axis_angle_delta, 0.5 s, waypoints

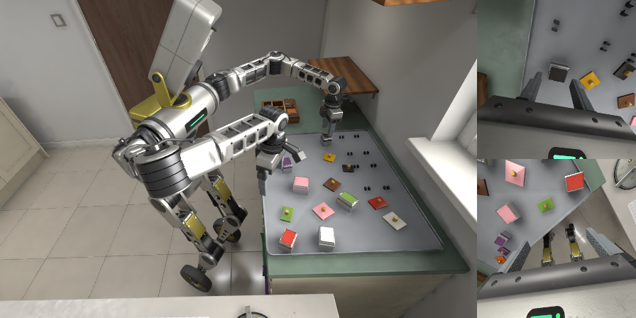R 402 -44 208, 0 0 -100, 0 -100 0, 110. L 465 435 86, -1 0 -100, 57 -82 0, 54. Base. Camera 599 -512 753, -41 62 -67, 87 49 -8

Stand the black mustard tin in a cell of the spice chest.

right position: 0.0 0.0 0.0
left position: 0.2 -0.1 -3.6; rotation: 0.00 -0.99 0.14 0.3
base: 0.0 0.0 0.0
